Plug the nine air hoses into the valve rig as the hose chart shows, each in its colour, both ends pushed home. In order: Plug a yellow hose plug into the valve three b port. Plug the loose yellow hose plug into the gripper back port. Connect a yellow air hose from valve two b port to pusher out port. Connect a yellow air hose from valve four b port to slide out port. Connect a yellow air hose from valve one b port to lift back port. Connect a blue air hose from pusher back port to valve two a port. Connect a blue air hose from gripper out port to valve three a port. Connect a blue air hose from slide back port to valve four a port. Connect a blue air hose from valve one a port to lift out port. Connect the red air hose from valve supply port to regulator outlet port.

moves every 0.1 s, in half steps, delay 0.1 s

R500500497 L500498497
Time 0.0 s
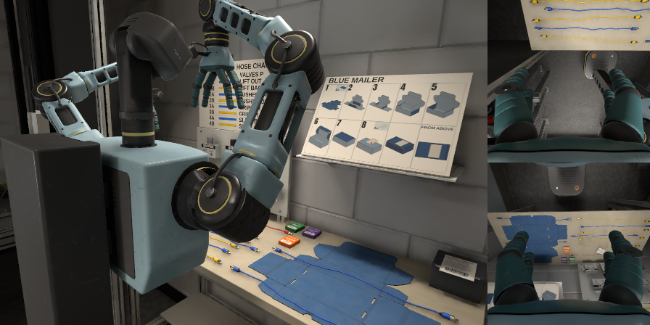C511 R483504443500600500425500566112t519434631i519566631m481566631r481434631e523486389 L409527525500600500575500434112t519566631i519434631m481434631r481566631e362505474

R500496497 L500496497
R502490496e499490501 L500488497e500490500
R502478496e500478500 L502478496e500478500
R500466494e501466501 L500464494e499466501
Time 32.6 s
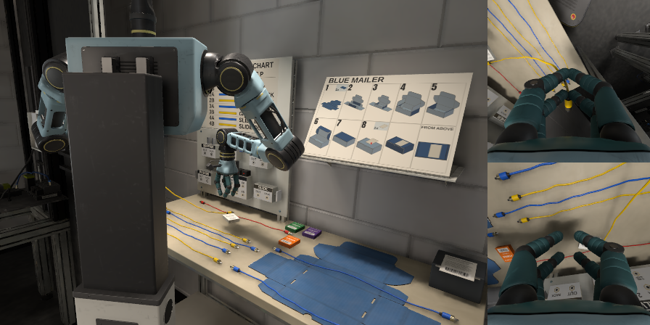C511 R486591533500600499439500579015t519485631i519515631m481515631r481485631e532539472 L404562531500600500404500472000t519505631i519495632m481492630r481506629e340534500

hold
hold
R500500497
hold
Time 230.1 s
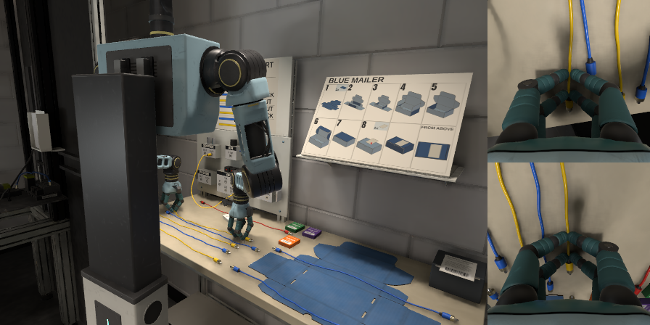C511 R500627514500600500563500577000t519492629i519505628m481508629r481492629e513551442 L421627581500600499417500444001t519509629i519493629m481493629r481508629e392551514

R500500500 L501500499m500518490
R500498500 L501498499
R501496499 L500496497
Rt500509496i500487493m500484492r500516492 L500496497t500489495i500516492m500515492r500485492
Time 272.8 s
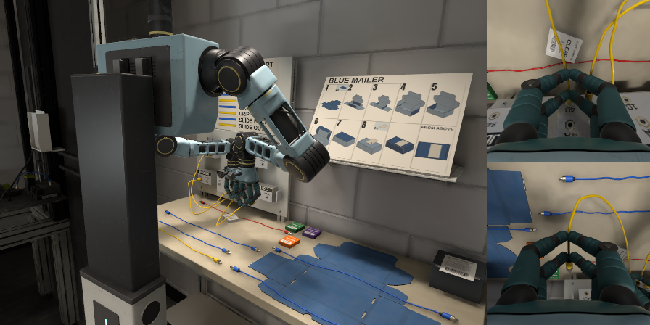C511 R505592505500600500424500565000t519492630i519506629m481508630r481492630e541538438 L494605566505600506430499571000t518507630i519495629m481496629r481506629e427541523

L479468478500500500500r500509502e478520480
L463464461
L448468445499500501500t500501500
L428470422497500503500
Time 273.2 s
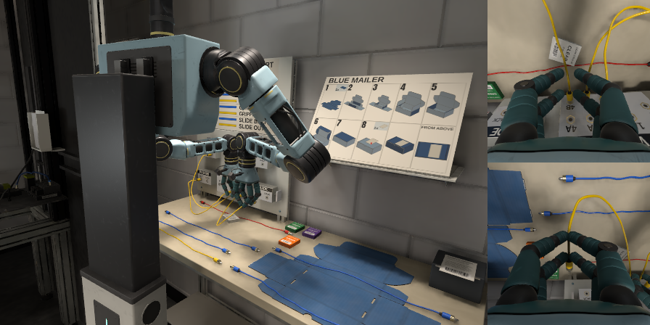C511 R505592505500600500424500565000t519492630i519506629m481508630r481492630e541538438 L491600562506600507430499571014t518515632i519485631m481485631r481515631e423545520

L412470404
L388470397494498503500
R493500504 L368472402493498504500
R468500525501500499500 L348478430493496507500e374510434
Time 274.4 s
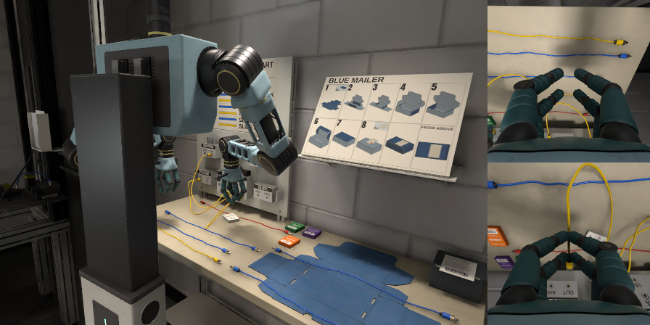C511 R495598535508599507425501566000t519493630i519505629m481508630r481493630e526540461 L425592543501600500424501566014t518515631i519485631m481485631r481515631e368547494

R555506555
R532500531504500499500
R515498513
Rt500511495i500485492m500482491r500518490
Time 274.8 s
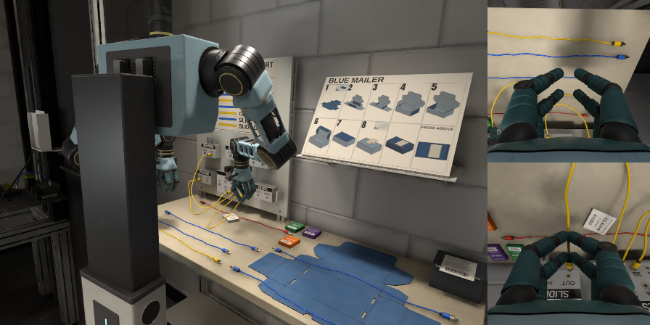C511 R504600544509599510425500566000t519493630i519505629m481508630r481493630e525537467 L425592543500600500424500565014t518515631i519485631m481485631r481515631e367546493

Rt500507497i500492496m500488495r500512495
Rt500505498i500494497m500491496r500509496
hold
hold
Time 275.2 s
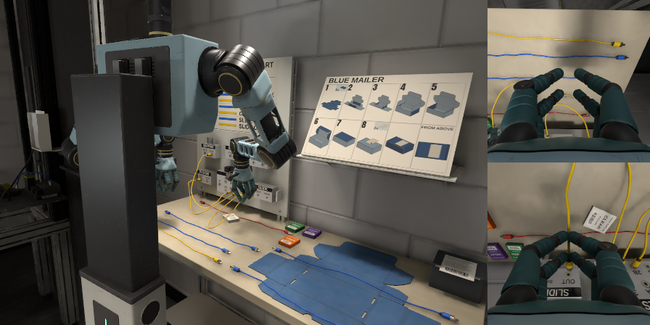C511 R504600545509599510425500566000t519493630i519506629m481508630r481492631e525537467 L425592543500600500424500565014t518515631i519485631m481485631r481515631e367546494

hold
R502498496 L502500496
hold
hold
L500498497
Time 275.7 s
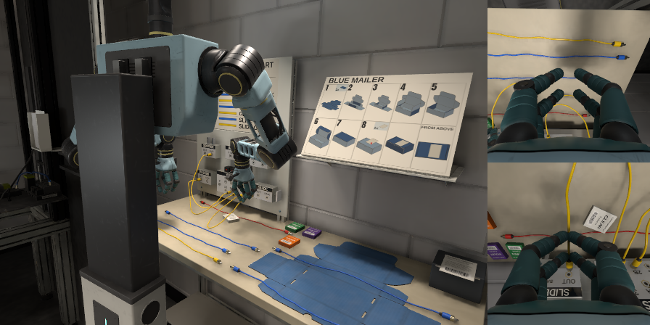C511 R504600544509599511425500566000t519493630i519506629m481508630r481492631e526537467 L425592543500600500424500565014t518515631i519485631m481485631r481515631e367546494

R500500497
hold
R504498502497500503500
R514496512493500507500
R521496519491500508500
R521500519
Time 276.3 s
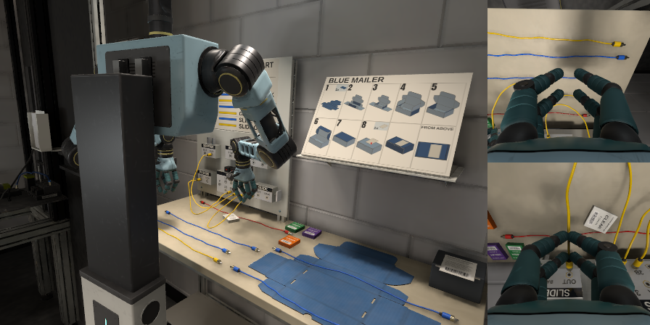C511 R505600545508599509424500566000t519493630i519506629m481508630r481492631e525536468 L425592543500600500424500565014t518515631i519485631m481485631r481515631e367546493

R517504515
R511506509
R508504506
R507502504
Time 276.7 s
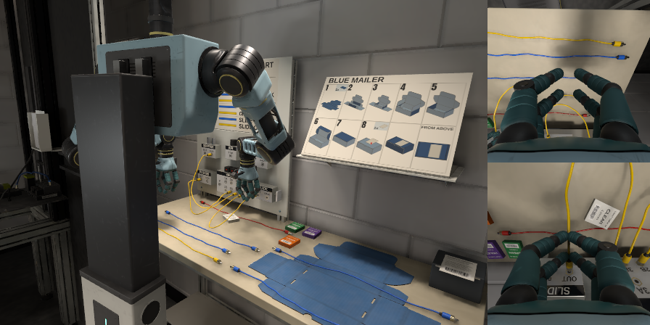C511 R508600549505600506425500566000t519493630i519506629m481508630r481492631e524534472 L425592543500600500424500565014t518515631i519485631m481485631r481515631e367546493

R504500504
hold
R503498500
Rt500506497i500492496m500489495r500511494
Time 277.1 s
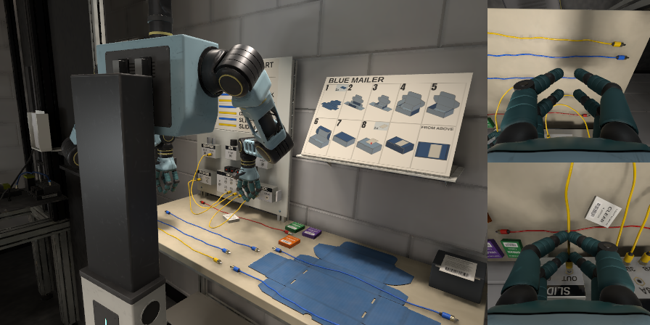C511 R509601549505600506425500566000t519493630i519506629m481508630r481492631e524534473 L425592543500600500424500565014t518515631i519485631m481485631r481515631e367546493

Rt500508496i500490495m500487494r500514493
Rt500510496i500487494m500484493r500516492
R503498500t500514493i500481489m500479488r500522487
R506498503t500516492i500478487m500476486r500525485
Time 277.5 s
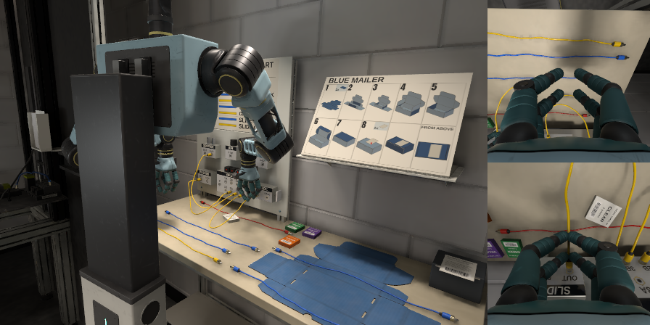C511 R509601549505600506425500566000t519493630i519505629m481508630r481492631e524534473 L425592543500600500424500565014t518515631i519485631m481485631r481515631e367546494

R508498506t500517491i500477486m500474485r500527484
R510500507t500516492i500479487m500476486r500525485
R510500507t500512494i500484492m500482490r500519490
R511500509t500508497i500490496m500488495r500513494
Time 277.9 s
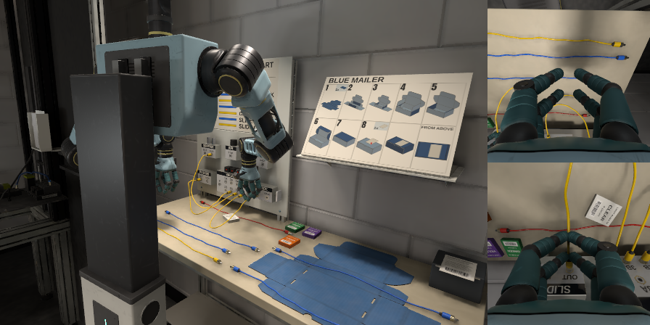C511 R510601550505600506425500566000t519493630i519505629m481507630r481492630e524533473 L425592543500600500424500565014t518515631i519485631m481485631r481515631e367546494

R514500509t500504499i500496499m500494498r500507497
R515500510
Ri500495498m500493497r500509497
R510500507t500504498m500493497r500507497
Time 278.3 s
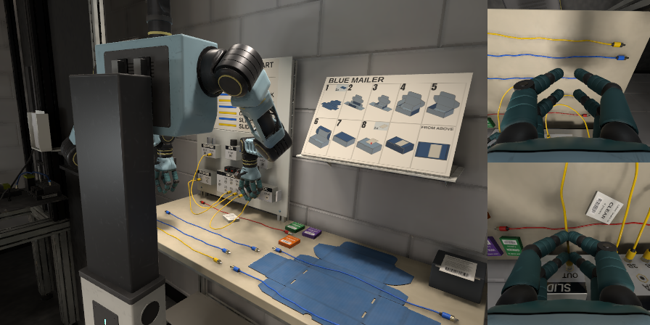C511 R511601551505600506424500566000t519493631i519506630m481507630r481493630e523532474 L424592543500600501424500565014t518515631i519485631m481485631r481515631e367546494

hold
Ri500494498r500507497
hold
hold
R511500506
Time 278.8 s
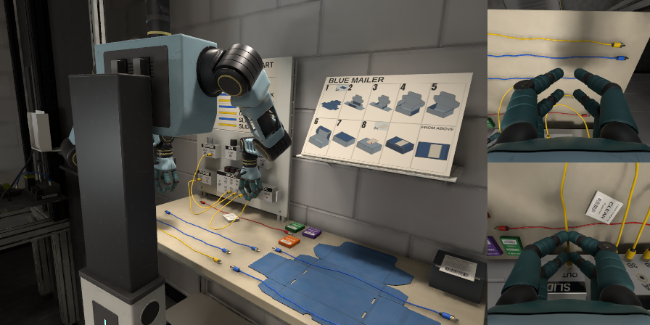C511 R511601551505600506424500566000t519493630i519506630m481507630r481494630e523532475 L424592542500600501424500565014t518515631i519485631m481485631r481515631e367546494

R510498504
hold
R508498506
R508496506
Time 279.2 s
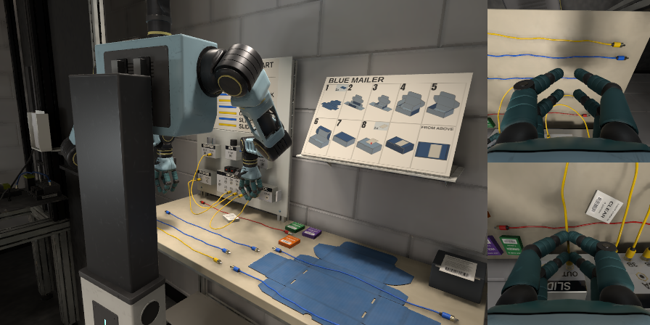C511 R511600551505600506424500566000t519493630i519506630m481507630r481494630e523532474 L424592543500600501424500565014t518515631i519485631m481485631r481515631e367546494

hold
R508496506
hold
R510500504
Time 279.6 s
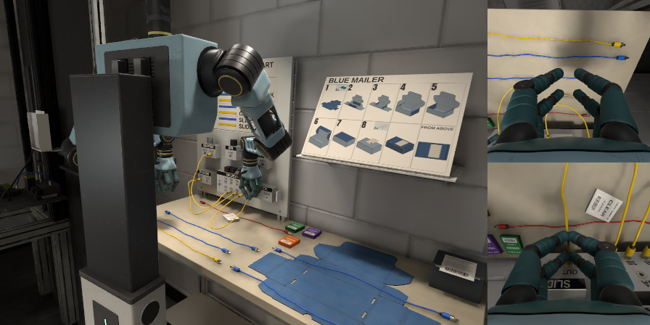C511 R511600552505600506424500566000t519493630i519506630m481507630r481494630e523532475 L424592543500600500424500565014t518515631i519485631m481485631r481515631e367546494

R510500504
hold
hold
R506500500
R502500496t500501499i500498498m500497498r500503498
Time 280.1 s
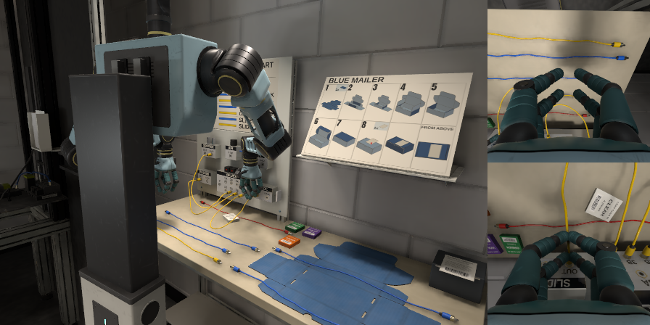C511 R511600552505600506424500566000t519493630i519506630m481507630r481494630e523532475 L424592543500600501424500565014t518515631i519485631m481485631r481515631e367546494

Rt500495500i500505500m500503500r500496500
R500498494t500492501i500509501m500508501r500491501 L500500500500498500500
R493486487i500509501m500509501r500490501 L493502501500486500500
R484474477m500508501r500492501 L482506504500472500500
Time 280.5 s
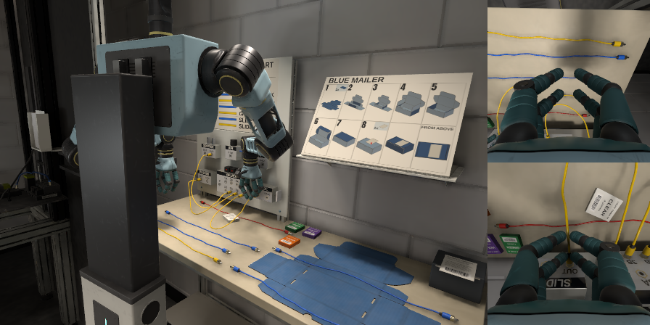C511 R511600552505600506425500566007t519487631i519511630m481511631r481489630e524532474 L425592543500600500424500565014t518515631i519485631m481485631r481515631e367546494

R471470464m500503500r500497500 L474510508500460500500
R459476451r500499500 L470512509500452500500
R442482433499500501500 L467514512500446500500
R429488416497502503500e510526455 L466514513501444501500
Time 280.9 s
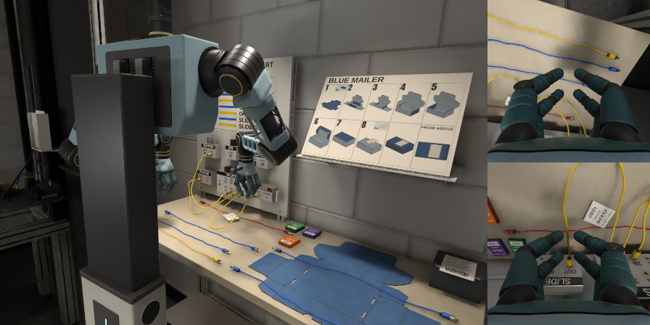C511 R506595545506600507425500566014t519485631i519515631m481516631r481484631e526534470 L420594545501600500410501544014t518515631i519485631m481485631r481515631e368546490

R413490400496506504500 L466516516501442501500
R405492389496514504500 L466516516501442501500
R411500386496534504500 L464516517500442500500e530508477
R426510393496556504500 L464514517500444500500
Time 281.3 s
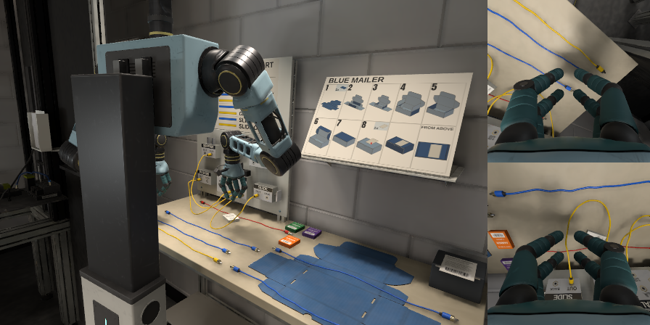C511 R491593528504600505428499570014t519485631i519515631m481516631r481484631e527540460 L414597548500600500400500509014t518515631i519485631m481485631r481515631e371547485

R451518414496574504500 L466514519500442500500
R472522436496582504500 L467514520501442501500
R487524449496584504500 L465516522501442501500
R493526455497584503500 L467516523501444501500
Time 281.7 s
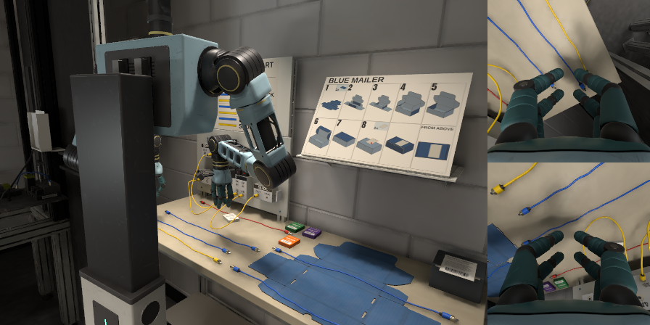C511 R483596514503600502465499594014t519485631i519515631m481516631r481484631e522547449 L408600552501600500404501474014t518515631i519485631m481485631r481515631e376549482

R494526453500584503500 L465516522501444501500
R496526452500582503500 L465514522501444501500
R497524453500582503500 L465512522501446501500
R501524455500580503500 L468512519500450500500
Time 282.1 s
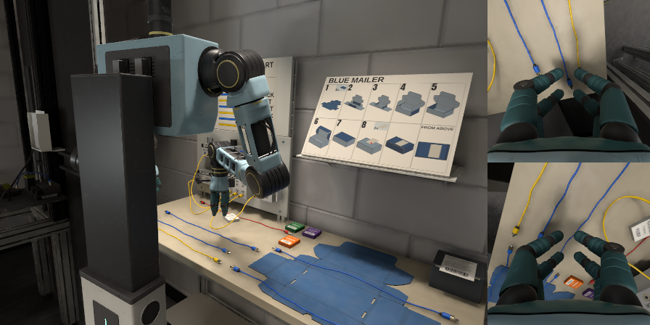C511 R481601506501600500517500599014t519485631i519515631m481516631r481484631e517551439 L401603557500600500418500442014t518515631i519485631m481485631r481515631e381550483

R501522460501572501500 L474510519501456501500
R504518466500560500500 L477510516501462501500
R501512477500538500500 L486506511501476501500
R500504489 L491502503
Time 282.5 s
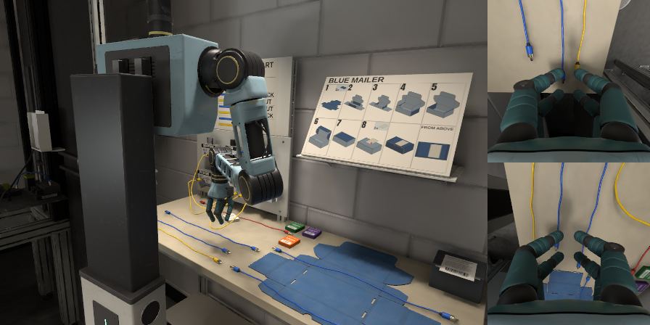C511 R482605499500600500556500583014t519485631i519515631m481516631r481484631e511552429 L397605560500600500437500423014t518515631i519485631m481485631r481515631e385552484

hold
hold
hold
B496500496
B484501485
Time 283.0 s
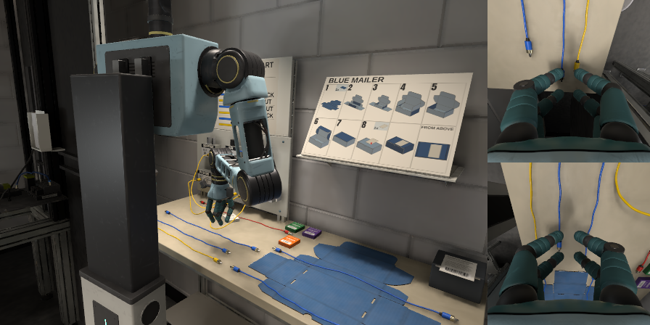C511 R482605499500600500559500580014t519485631i519515631m481516631r481484631e510552428 L396605560500600500439500421014t518515631i519485631m481485631r481515631e386552485

B468502471
B458503462
B457503462
B464503469
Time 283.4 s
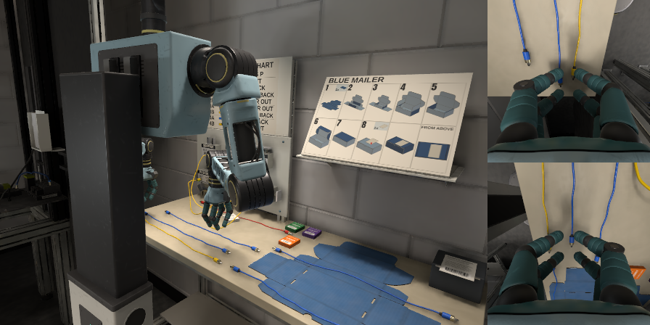C511 R479605487500600500565501576014t519485631i519515631m481516631r481484631e502552413 L398605555500600500433500426014t518515631i519485631m481485631r481515631e382552478

B479501482
hold
hold
hold
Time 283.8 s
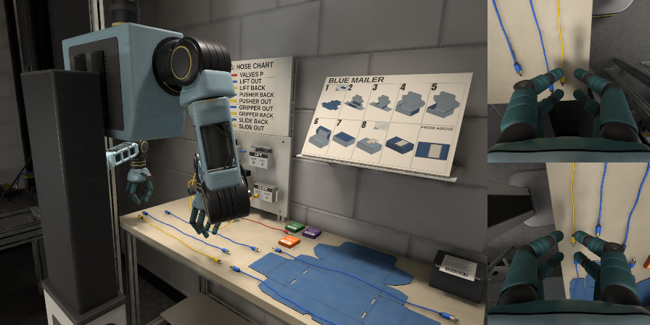C511 R473604474500600500570499572014t519485631i519515631m481516631r481484631e493552402 L397604547501600501428501430014t518515631i519485631m481485631r481515631e378552475

hold
hold
hold
hold
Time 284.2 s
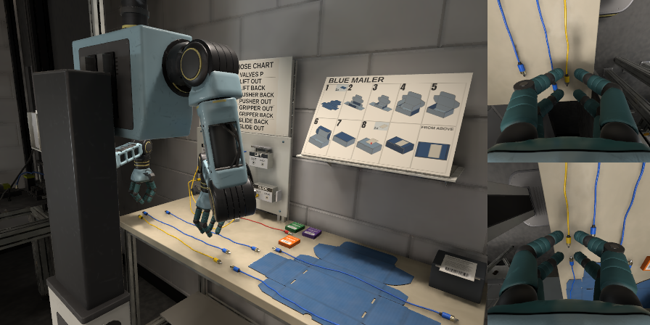C511 R475605476500600500569500572014t519485631i519515631m481516631r481484631e494552402 L398605549500600500429500430014t518515631i519485631m481485631r481515631e378552474

hold
hold
hold
hold
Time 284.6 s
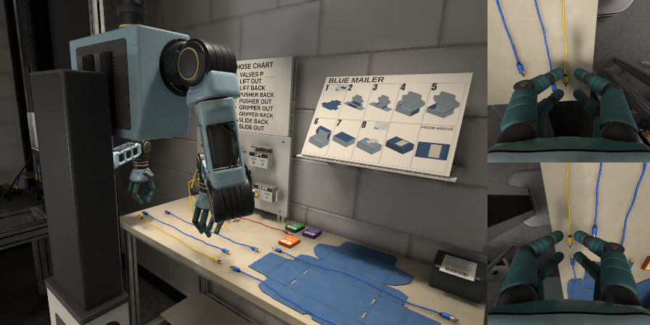C511 R475605476500600500569500572014t519485631i519515631m481516631r481484631e494552402 L398605548500600500429500430014t518515631i519485631m481485631r481515631e378552475

R499504496 L500504497
R499538499 L504536502500494500500
R500574503500502500500 L510572507500488500500
R500594506 L510592510500486500500
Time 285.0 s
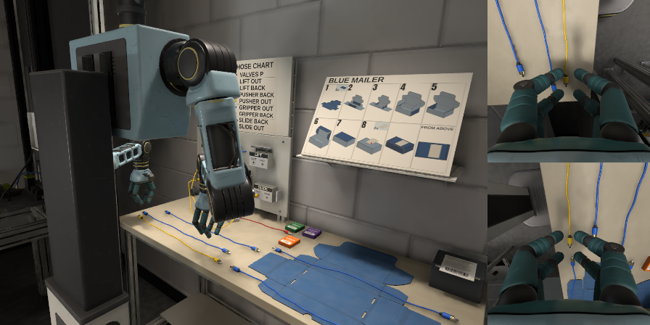C511 R475607476500600500569500572014t519485631i519515631m481516631r481484631e493552402 L398607548500600500429500429014t518515631i519485631m481485631r481515631e378552475

R500594503 L508594509501490499500
R500578500 L504576504501494499500
R500558497 L501556499
R500532497 L500530497
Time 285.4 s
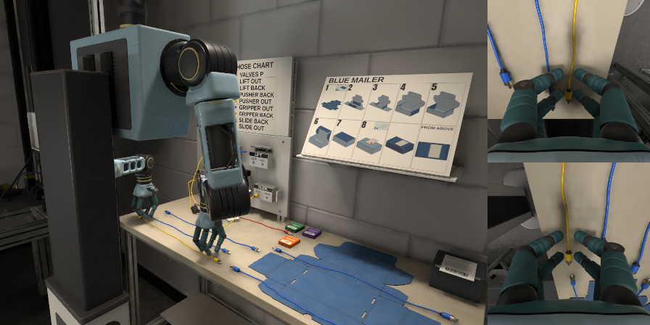C511 R475623477500600499570501571014t519485631i519515631m481516631r481484631e491553404 L400623550500600499434500425014t518515631i519485631m481485631r481515631e381553478

hold
Rt500499500
L500502497
Lt500501500
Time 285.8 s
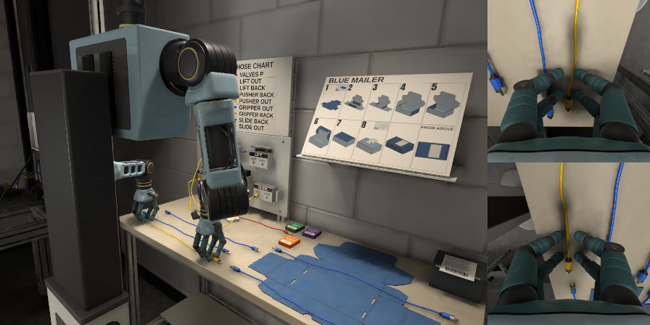C511 R475627477500600500570500571014t519485631i519515631m481516631r481484631e491553405 L400627550500600500434500425014t518515631i519485631m481485631r481515631e382553479

Rt500503500i500497500m500496500r500504500 Lt500497500i500503500m500503500r500497500
R497506497t500506498i500492497m500492497r500509497 L497504497500502500500t500494498i500509497m500509497r500491497
R497508497t500512495i500483493m500483493r500517493 L497506497500504500500t500488495i500518492m500517492r500482492
Rt500516493i500478489m500478489r500522489 L497506497t500485493i500523489m500521489r500478489
Rt500511495i500484492m500483492r500516492 Lt500492497i500512494m500513494r500487494
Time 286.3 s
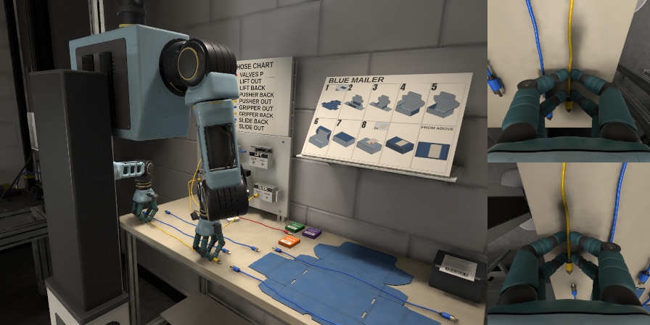C511 R474627477500600500570500571000t519492628i519506628m481509628r481492628e491553405 L399627550501600500433500425000t518508629i519494628m481491629r481508629e382553478

Rt500506498i500491496m500489495r500511495 L500502500500502500500t500497499i500506498m500507497r500492497
Ri500492497m500490496r500510496 Lr500493497
Rt500505498 Li500505498
Ri500493497r500509496 Lt500497499m500507498r500493498
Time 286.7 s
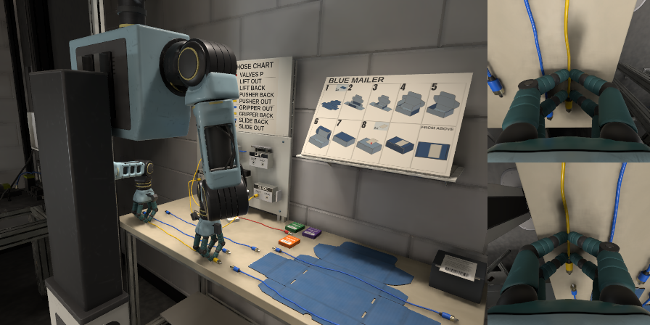C511 R474627477500600500570500571000t519492629i519506628m481509629r481492629e490553405 L399627550500600500433500426000t519508629i519493629m481491629r481508629e381553478

Ri500492496r500510496 Lr500492497
Rt500510496i500485493m500483492r500517492 Lt500492497i500513494m500514494r500485494
Rt500511495i500484492m500482491r500518491 Lt500489495i500517491m500518490r500481490
Lm500519490
